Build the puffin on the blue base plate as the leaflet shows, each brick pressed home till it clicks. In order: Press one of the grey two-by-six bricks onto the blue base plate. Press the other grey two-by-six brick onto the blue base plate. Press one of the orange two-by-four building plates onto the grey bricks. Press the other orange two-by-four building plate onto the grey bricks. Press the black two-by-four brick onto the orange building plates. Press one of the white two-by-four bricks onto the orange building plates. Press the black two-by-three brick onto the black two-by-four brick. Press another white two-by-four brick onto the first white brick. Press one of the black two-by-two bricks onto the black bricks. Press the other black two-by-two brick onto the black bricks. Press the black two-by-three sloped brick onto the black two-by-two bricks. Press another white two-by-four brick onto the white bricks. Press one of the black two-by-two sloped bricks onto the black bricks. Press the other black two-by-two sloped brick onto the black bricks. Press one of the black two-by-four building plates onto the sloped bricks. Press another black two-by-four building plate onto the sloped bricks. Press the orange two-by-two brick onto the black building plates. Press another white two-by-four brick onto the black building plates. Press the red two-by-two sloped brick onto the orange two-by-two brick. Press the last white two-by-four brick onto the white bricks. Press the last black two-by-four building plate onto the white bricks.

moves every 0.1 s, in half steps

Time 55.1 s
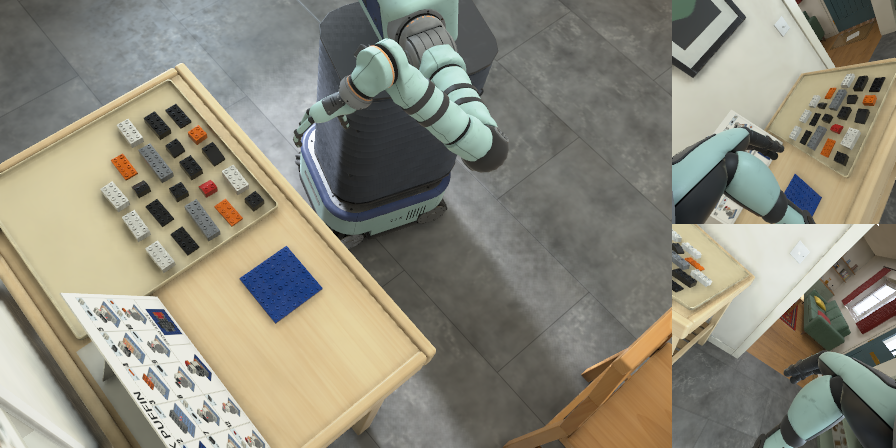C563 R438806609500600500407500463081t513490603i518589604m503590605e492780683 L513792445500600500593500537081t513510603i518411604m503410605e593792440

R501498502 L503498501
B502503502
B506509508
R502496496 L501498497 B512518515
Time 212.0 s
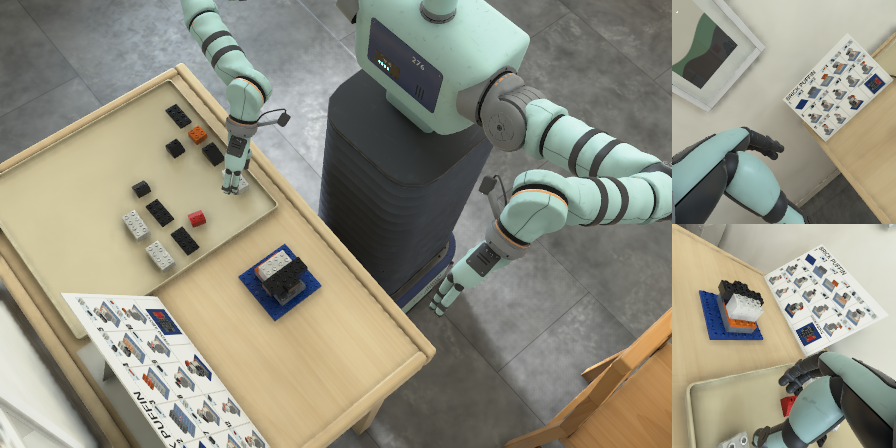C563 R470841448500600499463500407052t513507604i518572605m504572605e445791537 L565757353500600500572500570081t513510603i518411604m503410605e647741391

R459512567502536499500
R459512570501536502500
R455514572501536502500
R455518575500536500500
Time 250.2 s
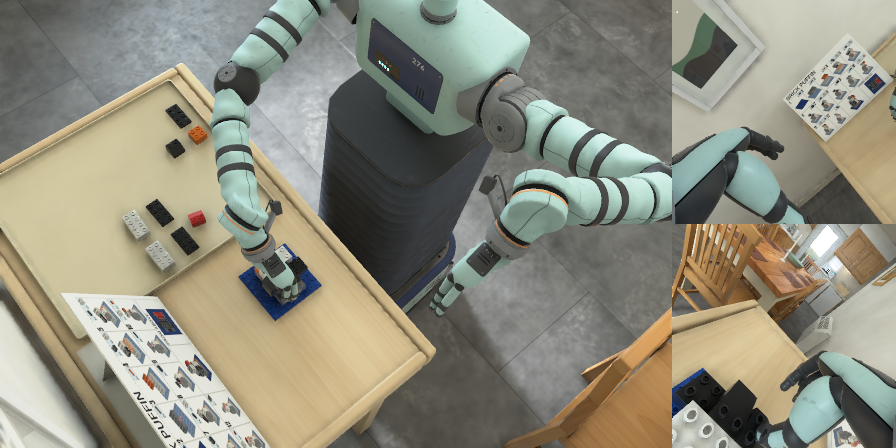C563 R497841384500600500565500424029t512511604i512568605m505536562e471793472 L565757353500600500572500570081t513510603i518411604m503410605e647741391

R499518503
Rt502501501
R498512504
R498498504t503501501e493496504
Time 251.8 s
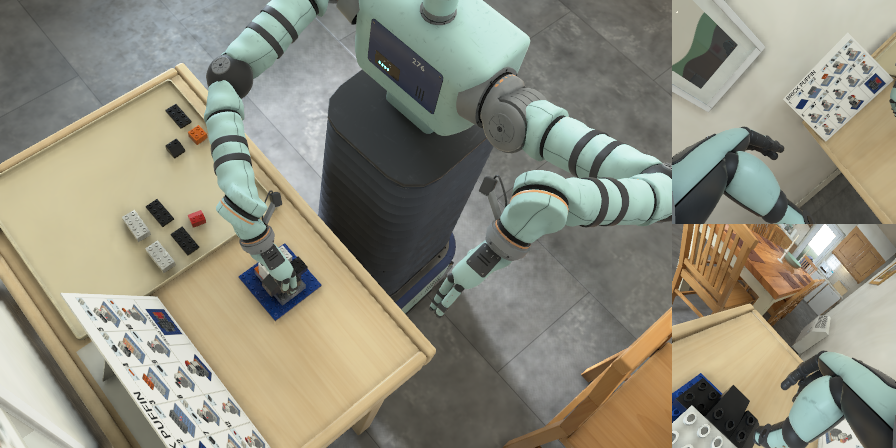C563 R495834386500600501563500422033t513508605i512570605m505536562e467789475 L565757353500600500572500570081t513510603i518411604m503410605e647741391

R457500564500524500500
R447502578500530500500
R444504584500534500500
R446504583500536500500
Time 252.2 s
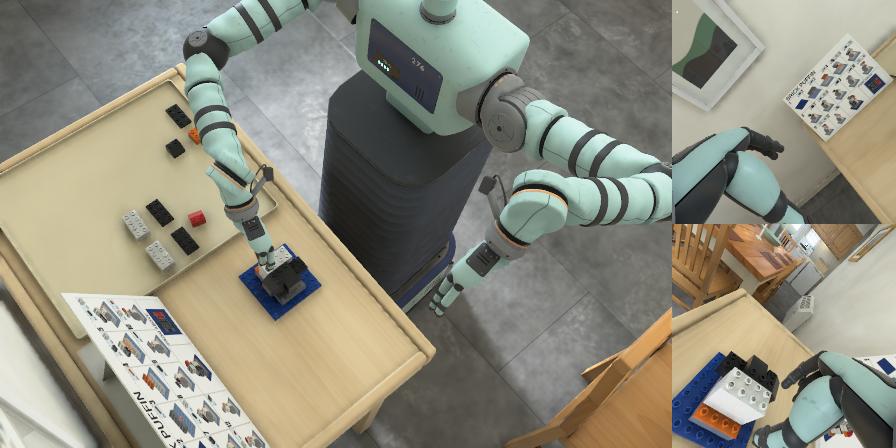C563 R484835402500600500544500410034t513508605i512571605m505536562e453790493 L565757353500600500572500570081t513510603i518411604m503410605e647742391

R450506578502538499500
R452508574502538499500
R451510573502536499500
R452510570502536499500
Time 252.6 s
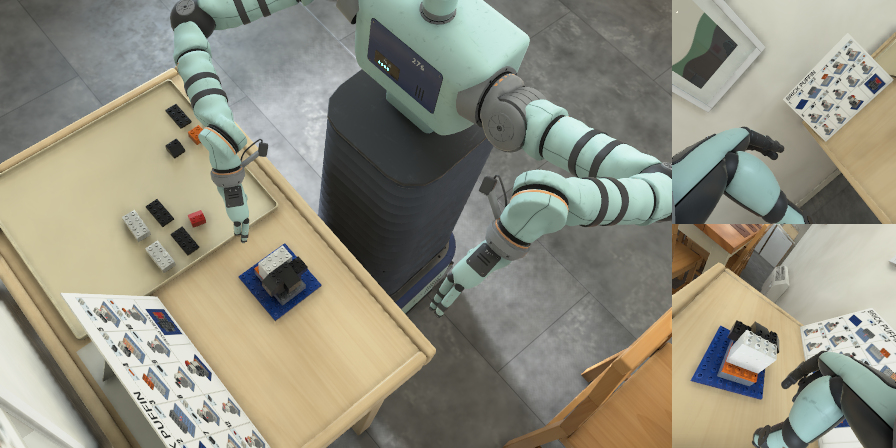C563 R473837418500600500517500401034t513508605i512571605m505536562e446789511 L565757353500600500572500570081t513510603i518411604m503410605e647742391

R452510570500538500500
R453512569500538500500
R456512570500536500500
R453510569500536500500
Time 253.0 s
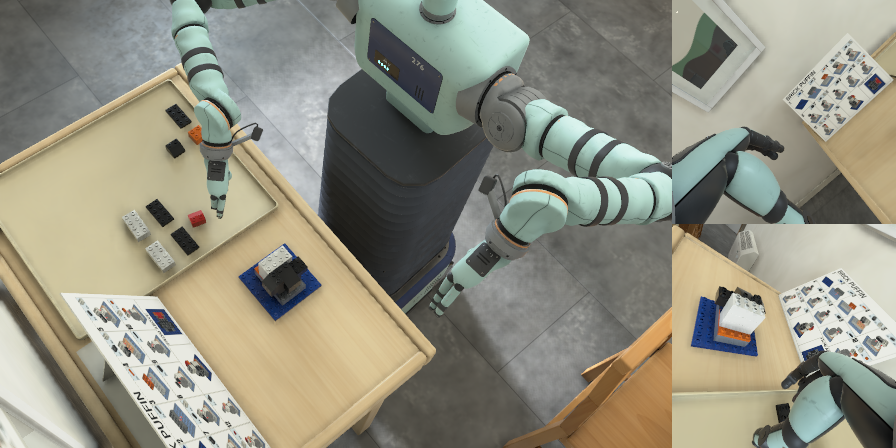C563 R462840433500600499488499401034t513508605i512571605m505536562e444789528 L565757353500600500572500570081t513510603i518411604m503410605e647742391

R453510569503536501500
R454512571503538501500
R453512572500538500500
R451512573500536500500
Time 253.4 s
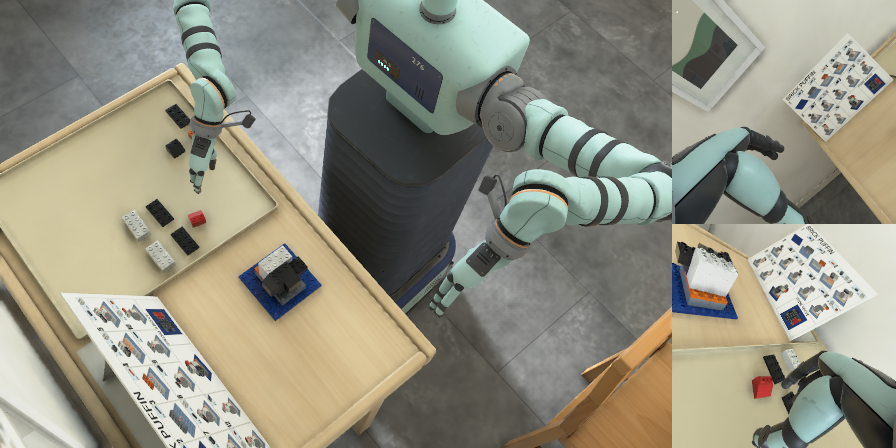C563 R452843449500600499460500408034t513508605i512571605m505536562e445788542 L565757353500600500572500570081t513510603i518411604m503410605e647742391

R449512577501536502500
R448514579501536502500
R446516580500536500500
R451522573500532500500
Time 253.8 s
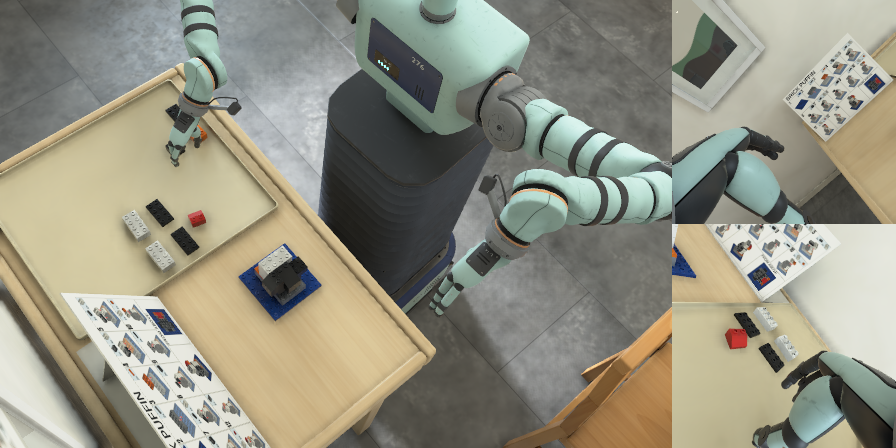C563 R440847466500600499436499423034t513508605i512571605m505536562e448784556 L565757353500600500572500570081t513510603i518411604m503410605e647742391

R461528559503526501500
R473530540503516501500
R487528520500508500500
R496520509
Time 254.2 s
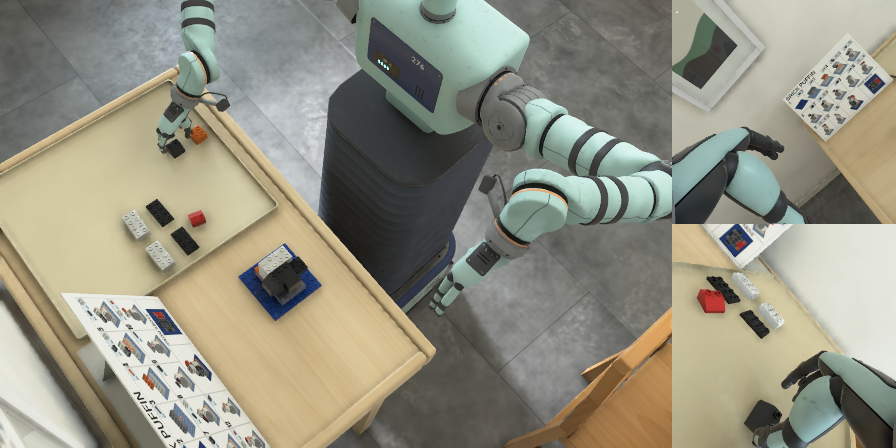C563 R433854475500600500426500433034t513508605i512571605m505536562e451784561 L565757353500600500572500570081t513510603i518411604m503410605e647741391

hold
hold
hold
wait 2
R502498499
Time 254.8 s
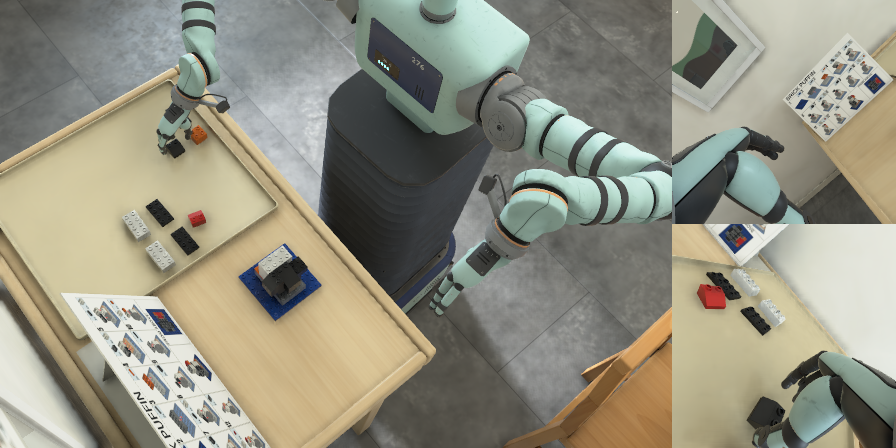C563 R433855475500600500426500433034t513508605i512571605m505536562e451785561 L565757353500600500572500570081t513510603i518411604m503410605e647741391

hold
hold
hold
R501508502t500505500i500495500
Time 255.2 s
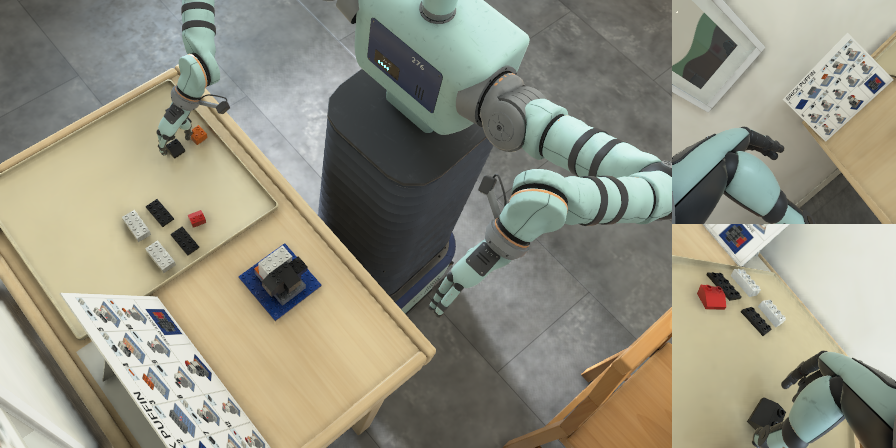C563 R433855475500600500426500433034t513508605i512571605m505536562e451785561 L565757353500600500572500570081t513510603i518411604m503410605e647741391

R502520503
R502524503i500495500
R501524502t500504500i500495500
R501516502t500504500i500495500
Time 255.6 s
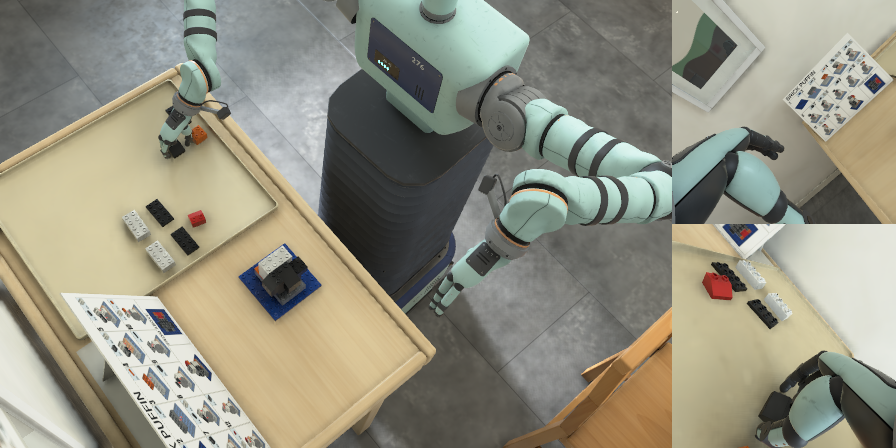C563 R433861475500600500426500433025t513513605i512565605m505536562e451789561 L565757353500600500572500570081t513510603i518411604m503410605e647741391

R501506502t500504500i500495500
Rt500504500i500495500
R500498500t500504500i500495500
Rt500505500i500495500
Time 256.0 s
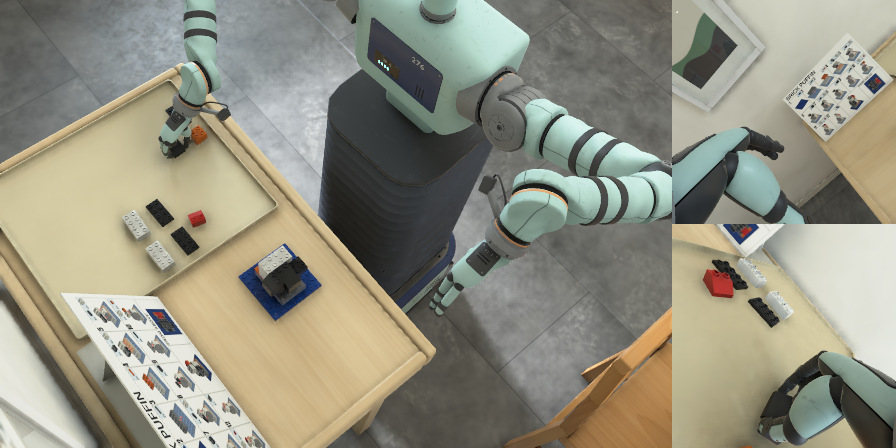C563 R433862475500600500426500433018t513517605i512559605m505536562e452790560 L565757353500600500572500570081t513510603i518411604m503410605e647741391

Rt500502500i500497500
Rt500506499i501494499
Rt501512497i502488497m500500498
R501496502t501517495i502484495m500500497
R501482502e496486498
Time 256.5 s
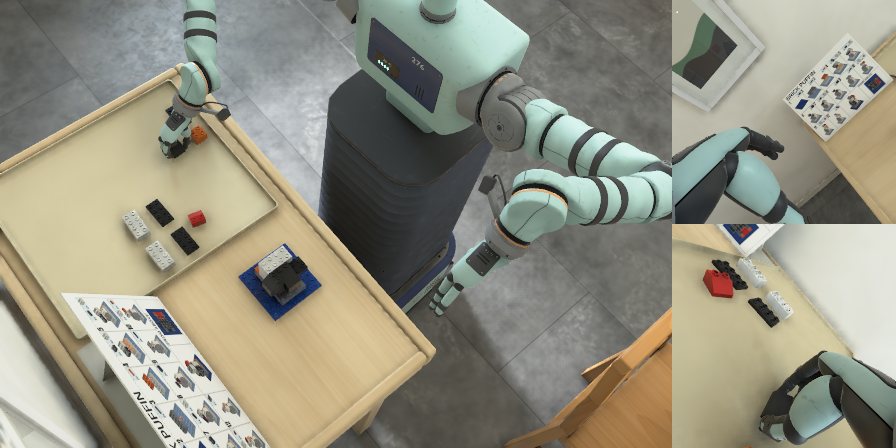C563 R433862475500600500426500433016t513519604i513558605m505536560e452790560 L565757353500600500572500570081t513510603i518411604m503410605e647741391

R504464500500498500500t501517496i502483495m500500497e493474497
R518448487500490500500
R532440471500480500500m500500497
R547450454500472500500
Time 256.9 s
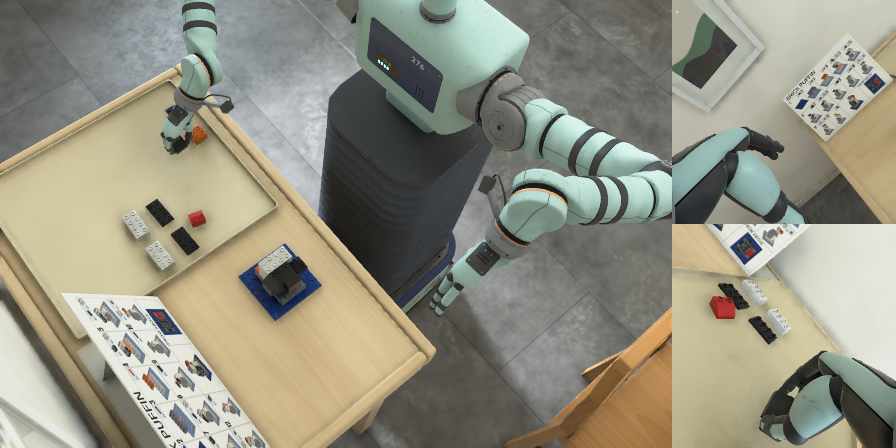C563 R437852472500600500432500427015t513519604i512558605m506536557e450784560 L565757353500600500572500570081t513510603i518411604m503410605e647741391

R560464442500468500500
R563472438500466500500m500500498
R561478439500464500500
R559480443499464498500
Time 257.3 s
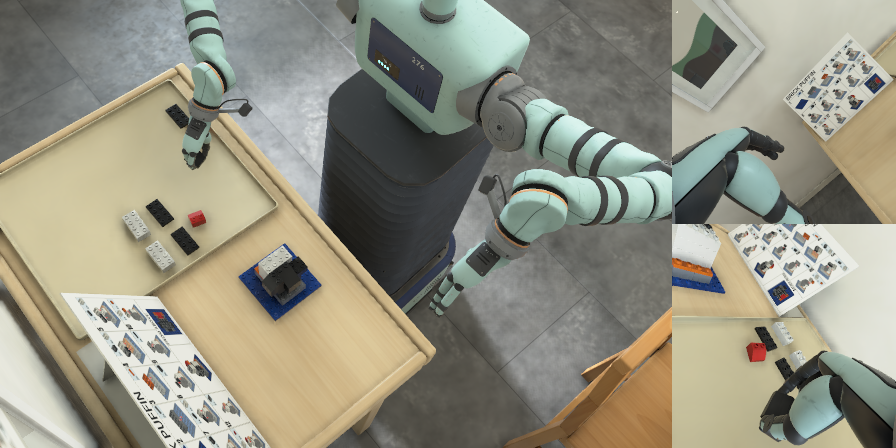C563 R450846458499600500453500412015t513519604i512558605m506536555e447786550 L565757353500600500572500570081t513510603i518411604m503410605e647741391

R556480446499464498500m500501498
R554482447497464499500
R553482449497464499500
R553480449500464500500
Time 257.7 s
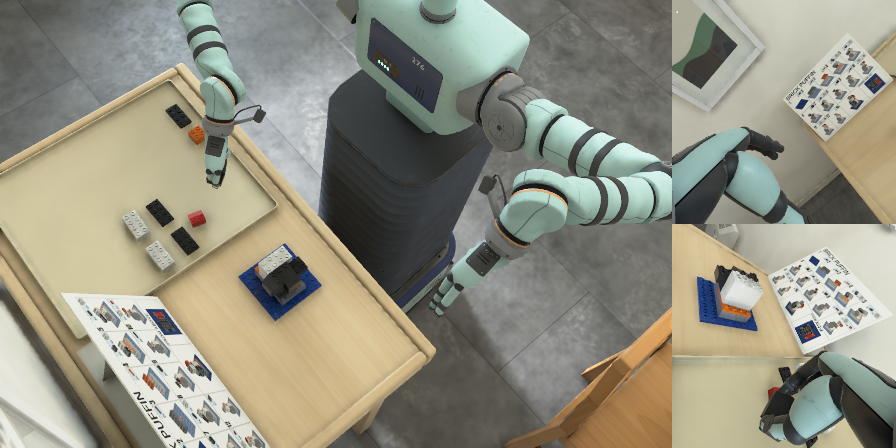C563 R462842446500600499479499402016t513519604i512558605m506537553e445788539 L565757353500600500572500570081t513510603i518411604m503410605e647741391

R553480449500464500500
R551482450499464498500
R553482449499466498500
R553482449498466501500
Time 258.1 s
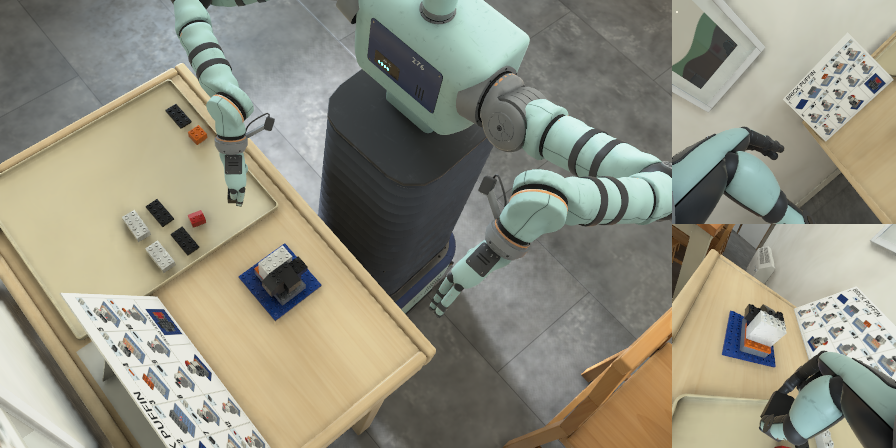C563 R474839434500600500506500400016t513519604i512558605m506537553e444789525 L565757353500600500572500570081t513510603i518411604m503410605e647741391

R554482450498464501500
R554484447499464498500
R555484445499464498500
R557486444499466498500
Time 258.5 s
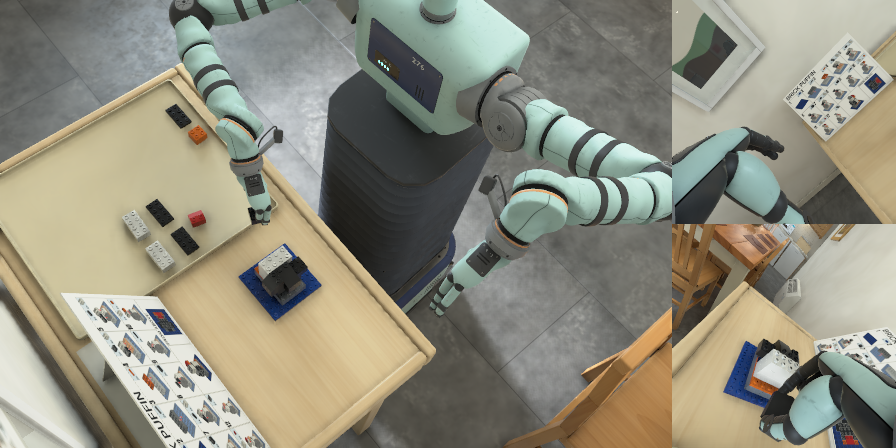C563 R486836421500600500534500406016t513519604i512558605m506537553e446788509 L565757353500600500572500570081t513510603i518411604m503410605e647741391

R560486442497466499500
R562488440498466501500
R562492440498468501500
R554500447497472499500
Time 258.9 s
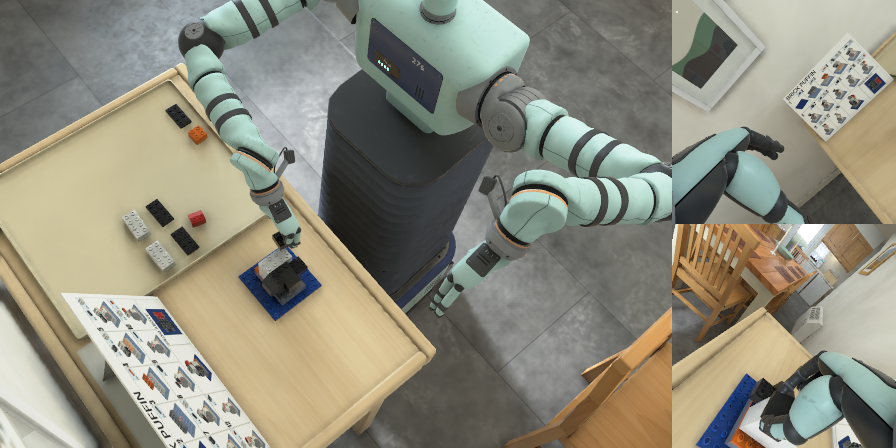C563 R500834407500600500557500418016t513519604i512558605m506537553e454788491 L565757353500600500572500570081t513510603i518411604m503410605e647741391

R544510461499480498500
R527516479500490500500
R510518494498496501500
R503510501
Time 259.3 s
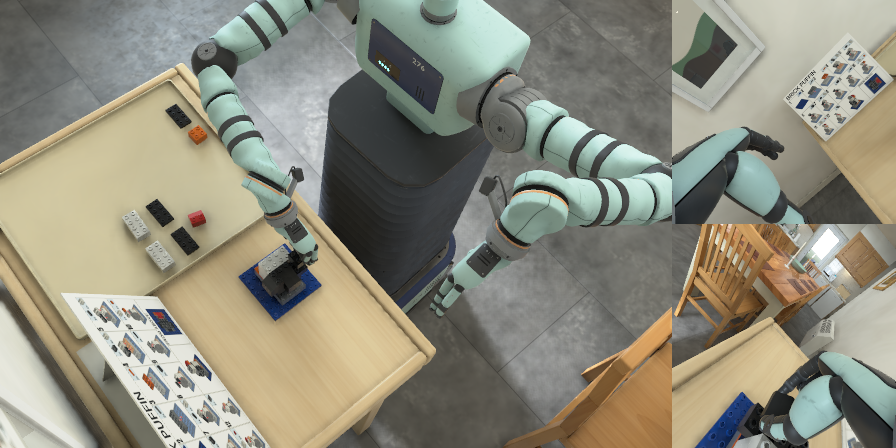C563 R506838401500600500565500424016t513519604i512558605m506537553e459791484 L565757353500600500572500570081t513510603i518411604m503410605e647741391

hold
R499498503
hold
hold
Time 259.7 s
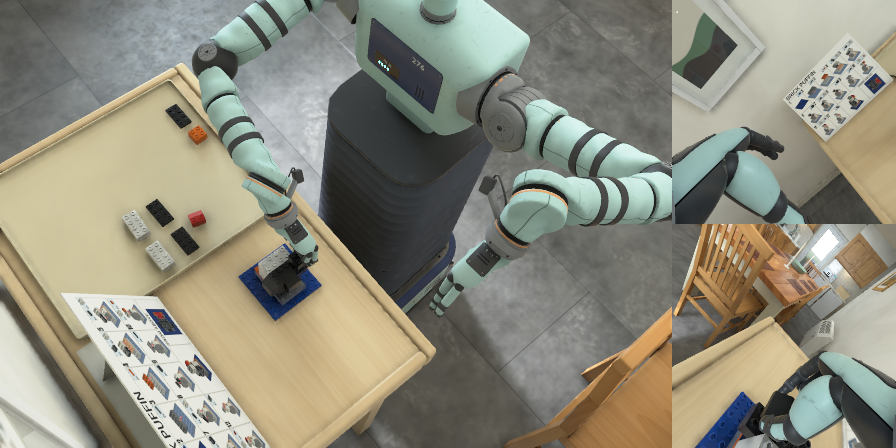C563 R506838401500600499565499424016t513519604i512558605m506537553e460792484 L565757353500600500572500570081t513510603i518411604m503410605e647741391

hold
R498496504
hold
hold
R500498504
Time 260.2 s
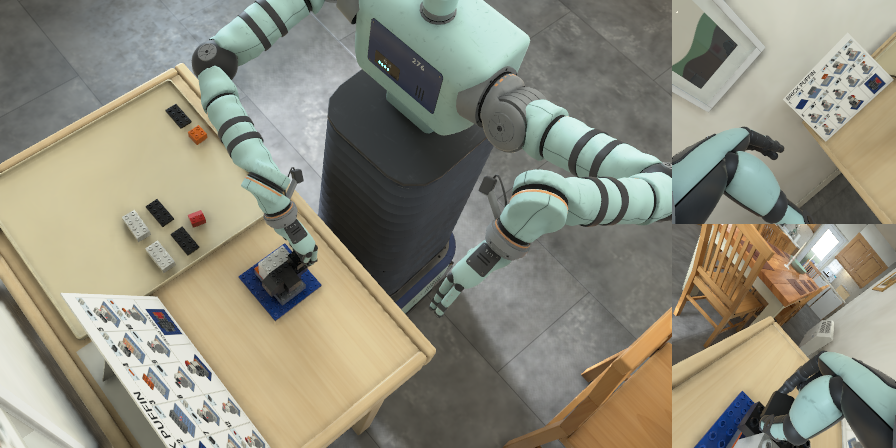C563 R506838401500600499565499424016t513519604i512558605m506537553e459792484 L565757353500600500572500570081t513510603i518411604m503410605e647741391

hold
hold
R499510503
R499522503
R499522503
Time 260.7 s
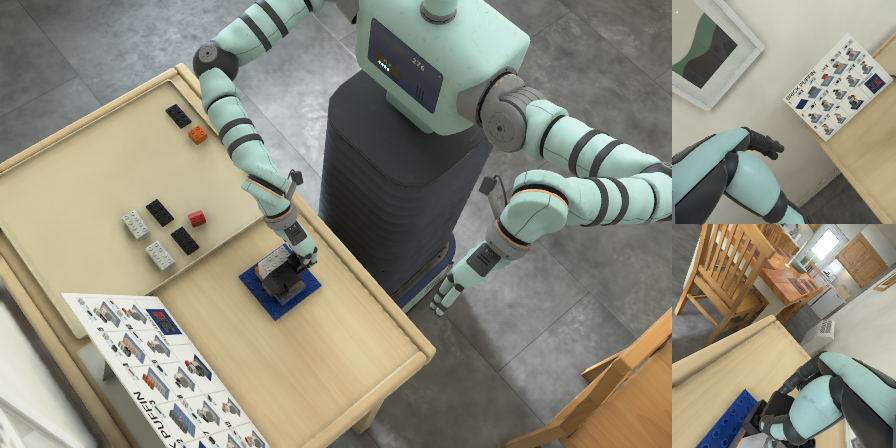C563 R506841401500600499565499424016t513519604i512558605m506537553e460793484 L565757353500600500572500570081t513510603i518411604m503410605e647741391

R499516503
R500508504498500501500
hold
Rt500517495
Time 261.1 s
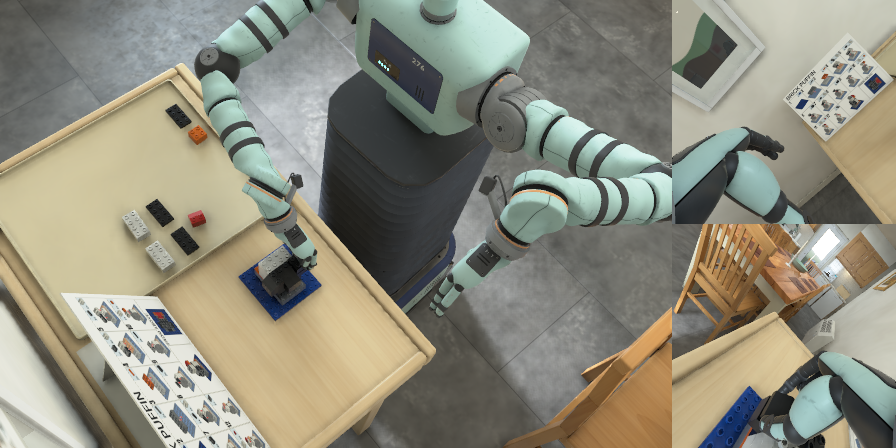C563 R506844401500600499565499424016t513519604i512558605m506537553e460795485 L565757353500600500572500570081t513510603i518411604m503410605e647741391

hold
hold
R498498501
R497498502
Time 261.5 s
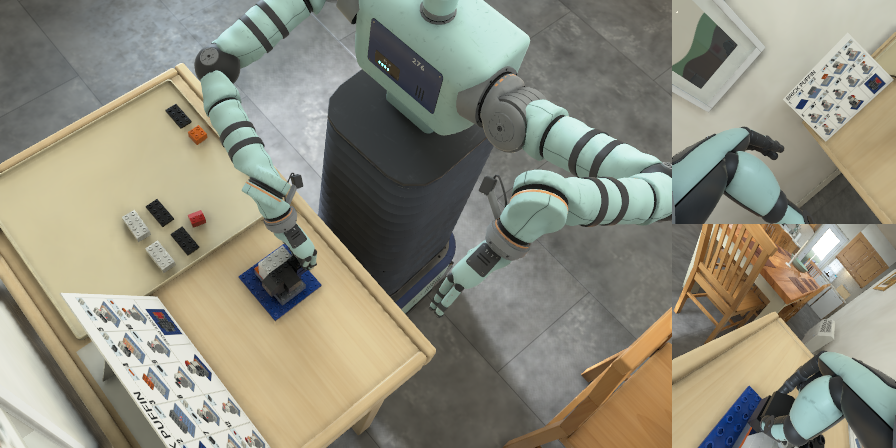C563 R506844401500600499565499424016t512519604i512558605m506537553e460795485 L565757353500600500572500570081t513510603i518411604m503410605e647741391

R499500503
R499504503
hold
hold
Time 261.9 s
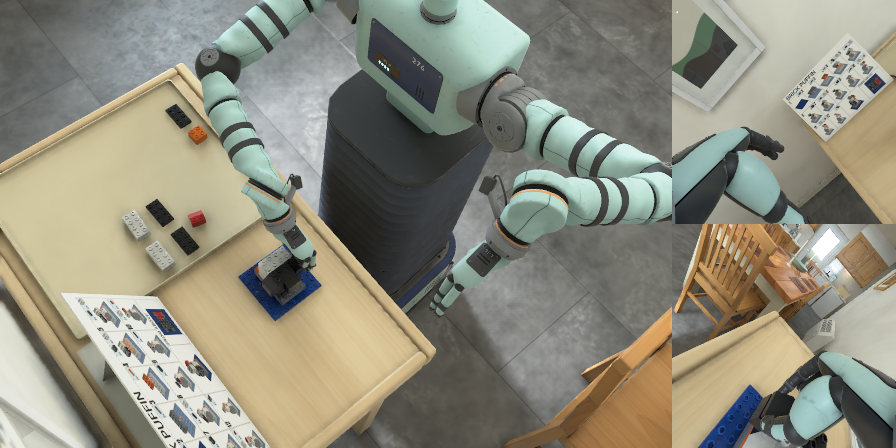C563 R506845401500600499565499424016t512519604i512558605m506537553e461796485 L565757353500600500572500570081t513510603i518411604m503410605e647741391

hold
Rt500508498i501491498
R499500503t500501500i500500501
Rt500499500i500501500
R499496503t500499500i500501500
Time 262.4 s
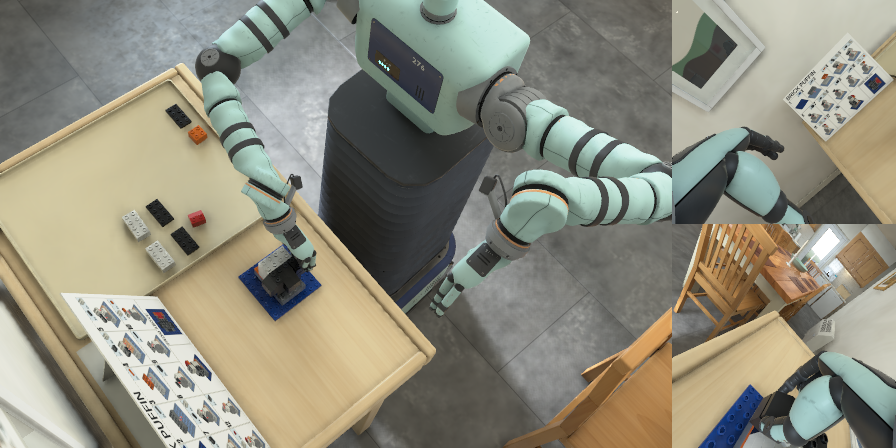C563 R506845401500600499565499424018t512518604i512560606m506537553e461796485 L565757353500600500572500570081t513510603i518411604m503410605e647741391

Rt500498500i500502499
R499494503t500497500i500502500
R499484503t500493500i500508500m500499504
R502472503t500494500i500507500m500500505
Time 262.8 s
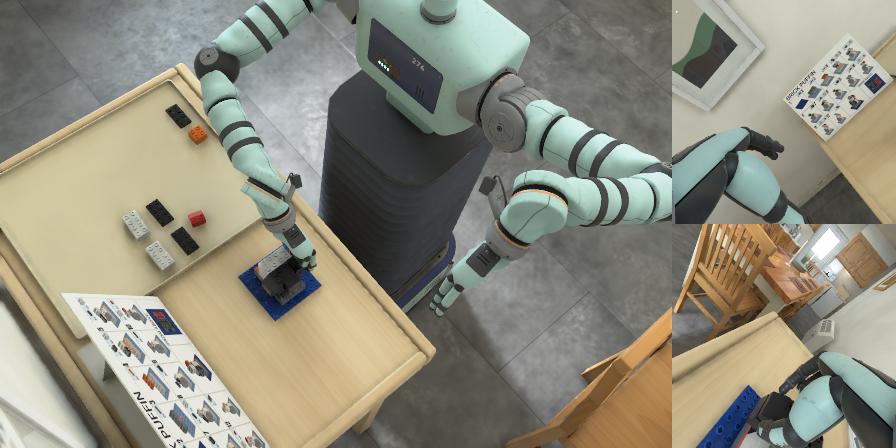C563 R505843401500600499565499424025t512513604i512565605m506537555e460795485 L565757353500600500572500570081t513510603i518411604m503410605e647741391

R502464503t500496500m500500505
R499462503i501501500m500500505
R499468503499498498500m500500504
R501478502m500500503
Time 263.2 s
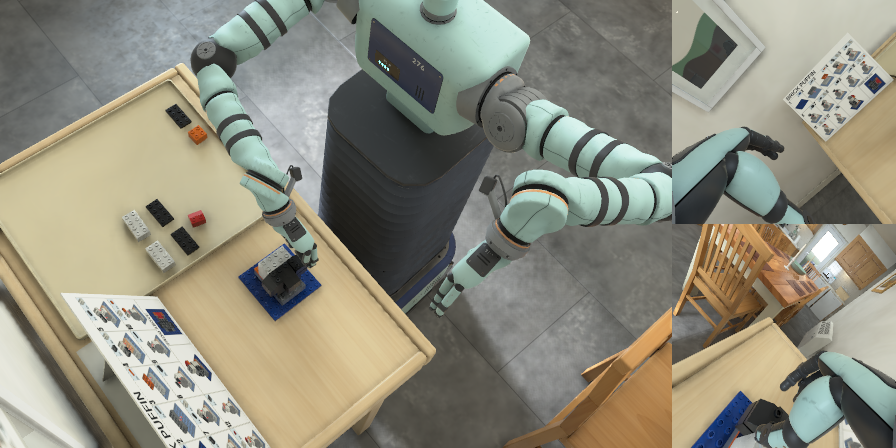C563 R506836401500600498566498425029t512511604i513568605m506537561e459791484 L565757353500600500572500570081t513510603i518411604m503410605e647741391

R501488502500500500500m500500502
R500494504
R500496504
hold
R500498500
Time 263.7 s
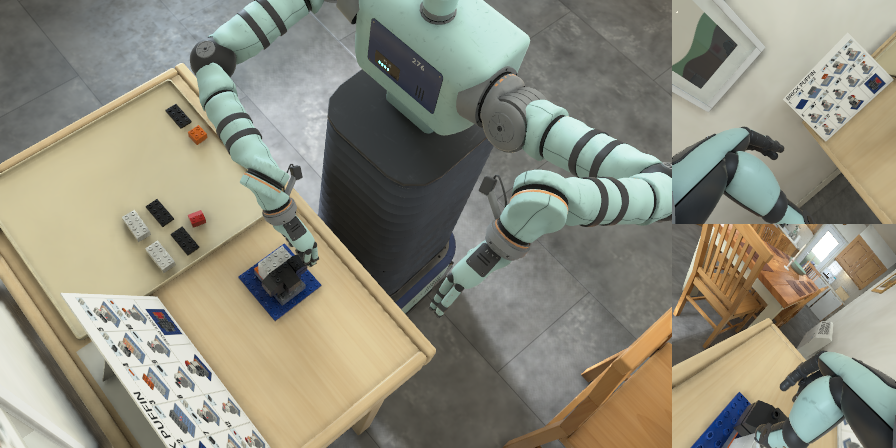C563 R506835401500600499566499425029t512511604i513567605m506537562e459790484 L565757353500600500572500570081t513510603i518411604m503410605e647741391

R504498491
R508500479
R511506472503502501500
R511510472
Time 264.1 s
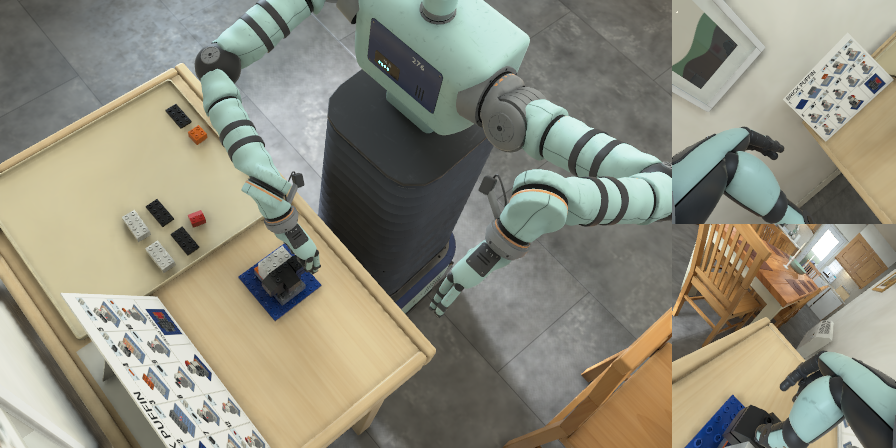C563 R507837396500600500565500424029t512511604i513567605m506537562e462790480 L565757353500600500572500570081t513510603i518411604m503410605e647741391

R506514482
R501516497
R500514504
R500514504
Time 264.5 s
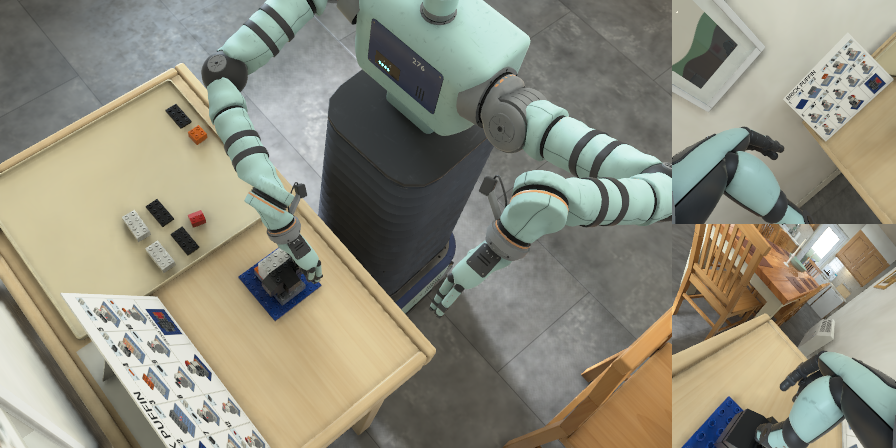C563 R508840394500600500565500424028t512511604i513567605m506537562e465792478 L565757353500600500572500570081t513510603i518411604m503410605e647741391

R499514503
R499516503
R498514504t501499501
R498512504
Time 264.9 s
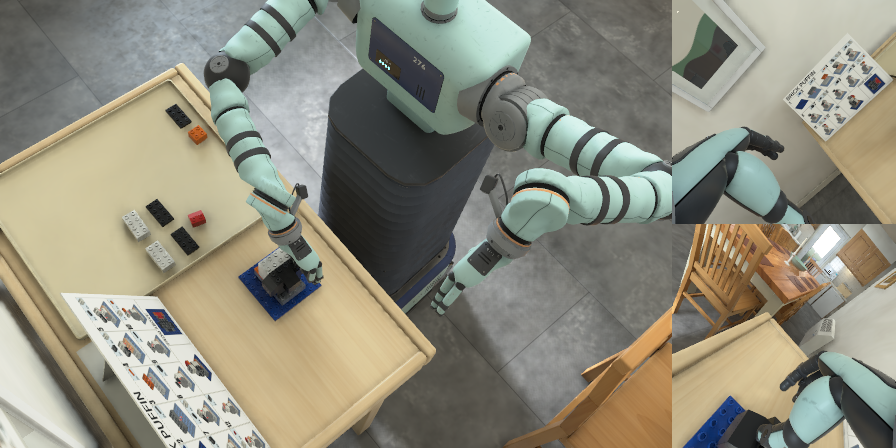C563 R508841394499600500565501424028t511511604i513567605m506537562e465793478 L565757354500600500572500570081t513510603i518411604m503410605e647741391

R497498502t502499501
R496480505
R498462504t502499500
R500456504t501500500
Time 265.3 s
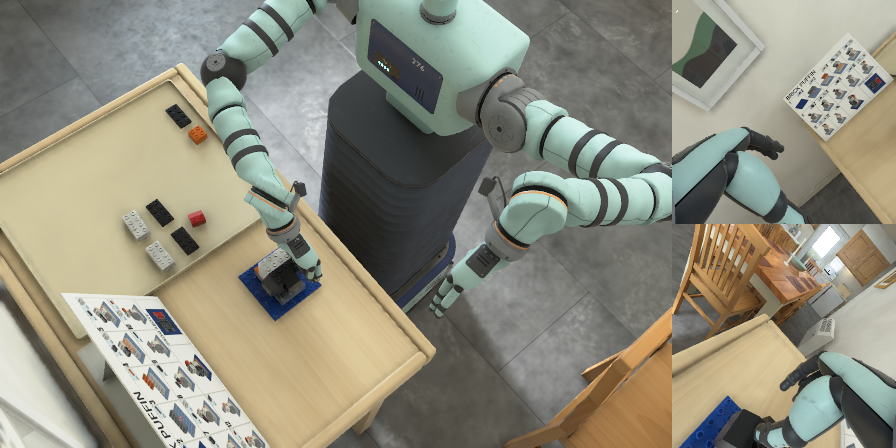C563 R507837394500600500565500424029t513511605i513567605m506537562e464791478 L565757353500600500572500570081t513510603i518411604m503410605e647741391

R503468505t499500500
hold
hold
hold
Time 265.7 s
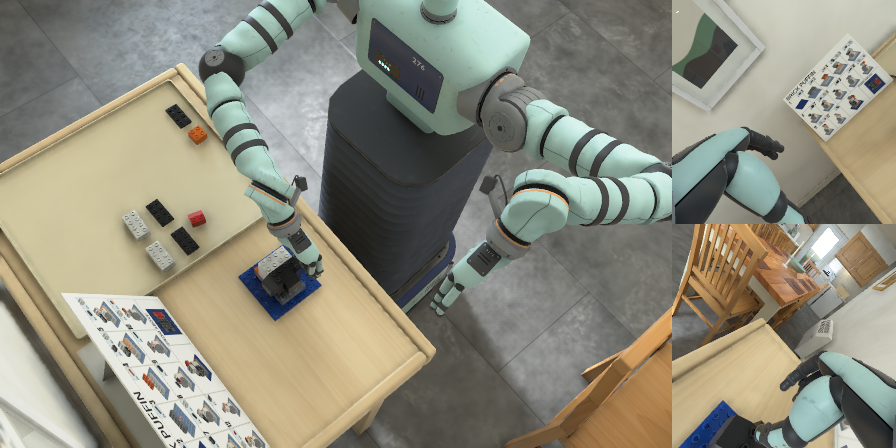C563 R508834394500600500565500424029t513511605i513567605m506537562e463789478 L565757353500600500572500570081t513510603i518411604m503410605e647741391

hold
Rt500498500i500503500
Rt500492501i500510501
Rt500484500i500517500
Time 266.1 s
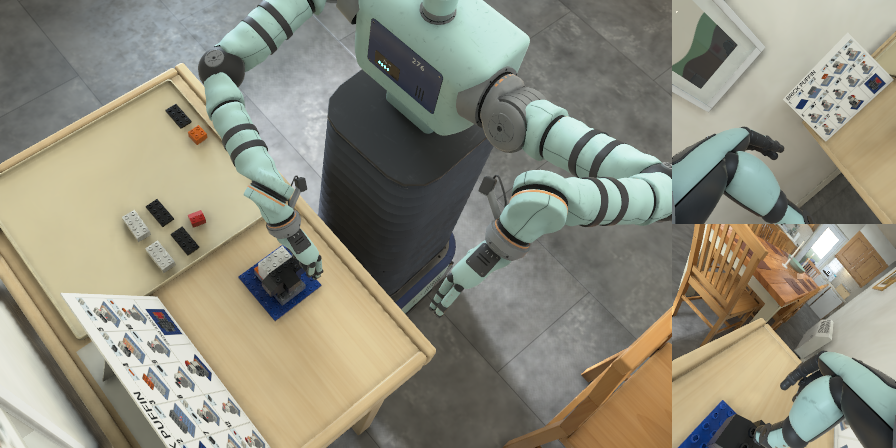C563 R508834394500600500565500424033t512508605i513571606m506537562e463789478 L565757353500600500572500570081t513510603i518411604m503410605e647741391

Rt500482498i500516498
Rt500487498i500511498
hold
hold
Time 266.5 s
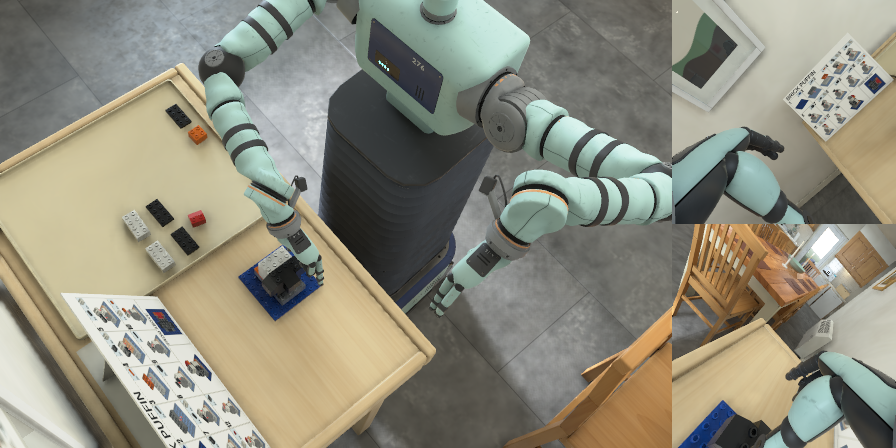C563 R508834394500600500565500424059t512491604i513588604m506537562e463789478 L565757353500600500572500570081t513510603i518411604m503410605e647741391

hold
hold
R491498515t500507501i500493501
R480500531502500499500t500507502i500493502
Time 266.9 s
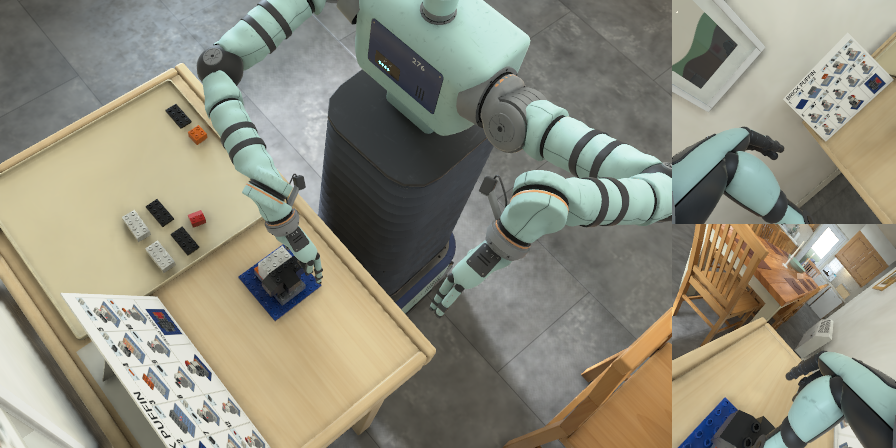C563 R506834396500600500565500424055t513493604i513585605m506537562e463789479 L565757353500600500572500570081t513510603i518411604m503410605e647741391

R466500552t500511502i500489502m500500499
R454502566502500496500t500503499i500497499m499500500
R446502576t500504501i500495501
R443502582504500495500t500497499i500503498m500500501
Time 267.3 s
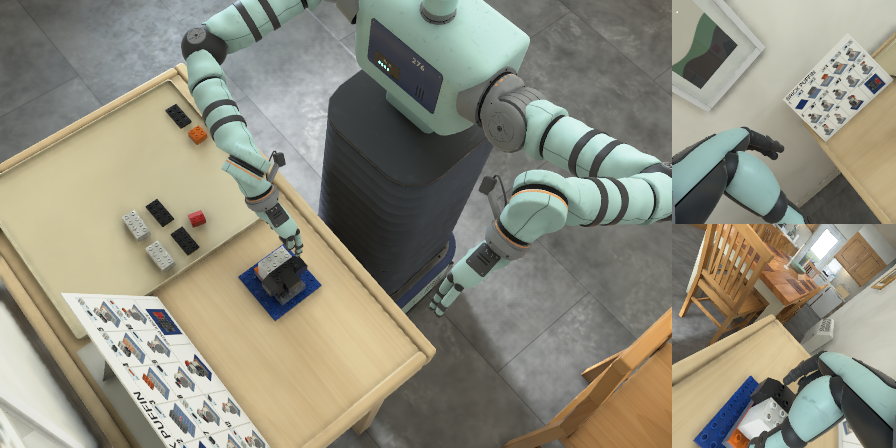C563 R496835410502600501565500424046t513499605i513578606m505537562e454790492 L565757353500600500572500570081t513510603i518411604m503410605e647741391

R441506583504500495500t500499499i500502499
R441508583504500495500
R441508583506500494500
R439510585506498494500
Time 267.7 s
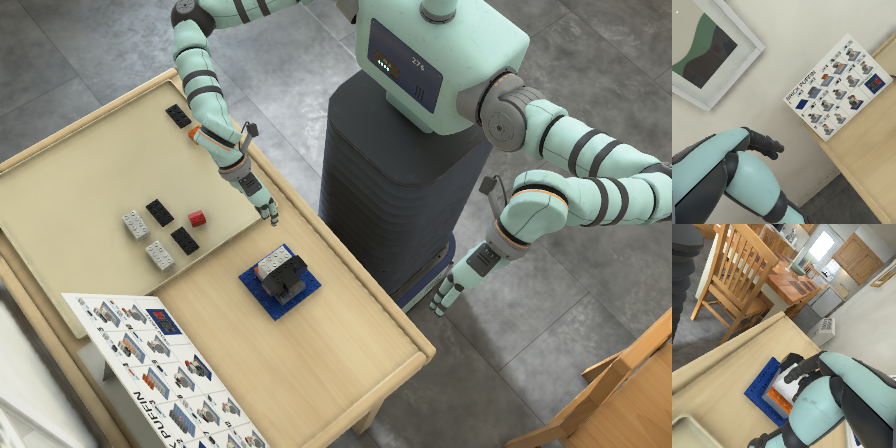C563 R483837428506600504565499424047t513499604i513580604m505537563e446791511 L565757353500600500572500570081t513510603i518411604m503410605e647742391

R439512585507498496500
R441510583507500496500
R441510583506500494500
R441512583506500494500
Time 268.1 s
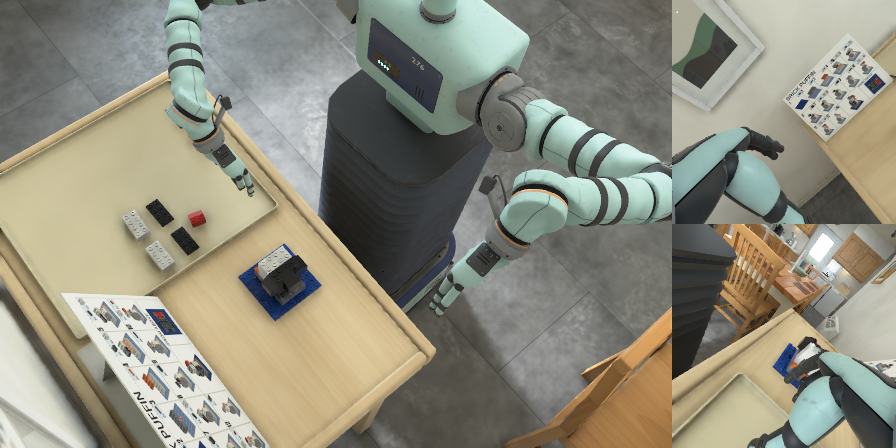C563 R469840447510599508565500424048t513498604i513580604m505537563e444790529 L565757353500600500572500570081t513510603i518411604m503410605e647742391

R440512582504500495500e502482567
R440510582504500495500
R441510583506500494500
R441512583507500496500
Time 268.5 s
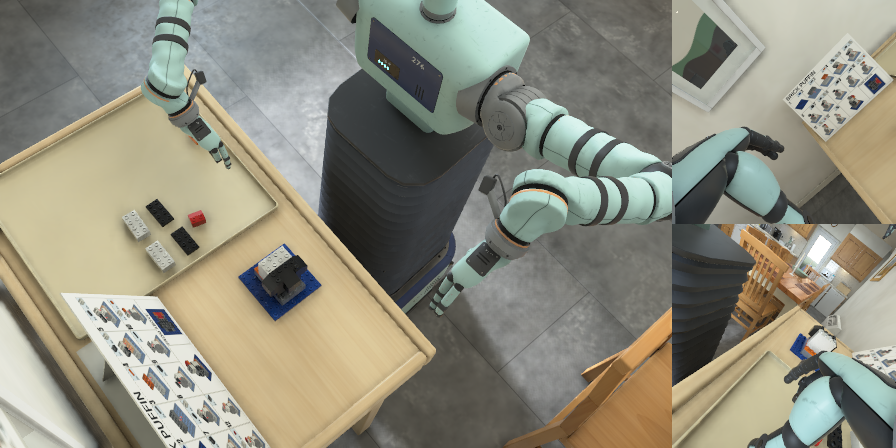C563 R456843465513599510565499424048t513498604i513580604m505537563e445786545 L565757353500600500572500570081t513510603i518411604m503410605e647741391

R440512582505498497500
R442510581504500495500
R442510581504500495500
R442512581505500497500
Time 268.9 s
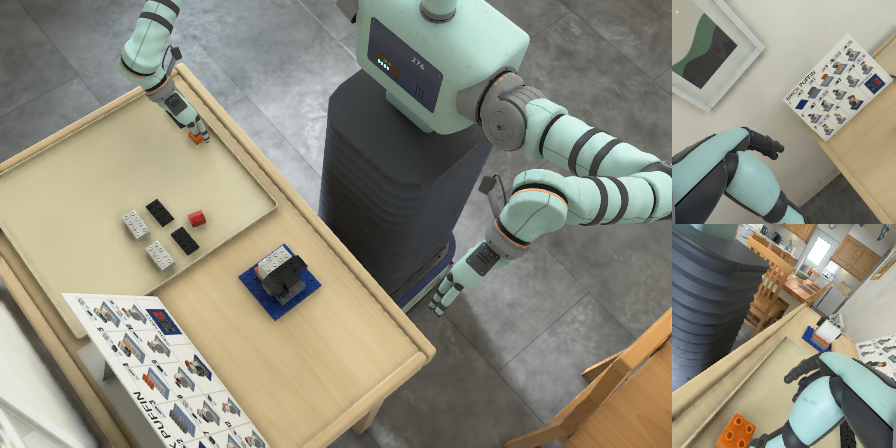C563 R443846483517598513565499424048t513498604i513580604m505537563e448783555 L565757353500600500572500570081t513510603i518411604m503410605e647741391

R443514580505500497500
R448516575
R458522561503500498500
R469526545
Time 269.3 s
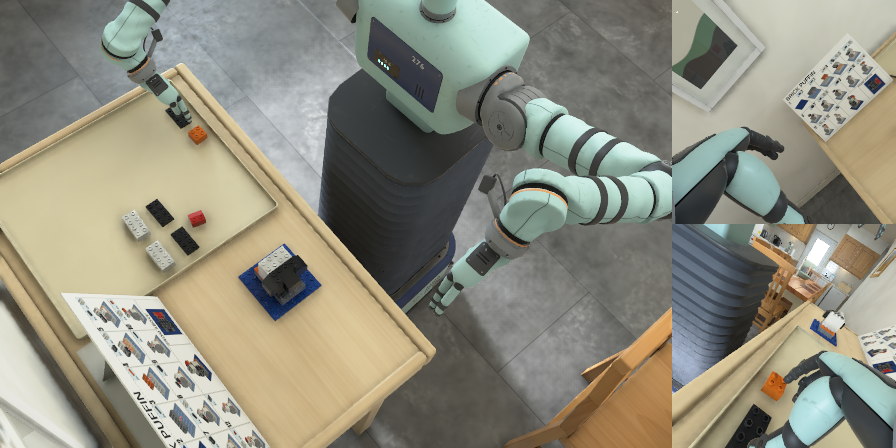C563 R432851498519597515565499424048t513498604i513580604m505537563e450783559 L565757353500600500572500570081t513510603i518411604m503410605e647741391

R484526527
R495522510
R500512504
hold
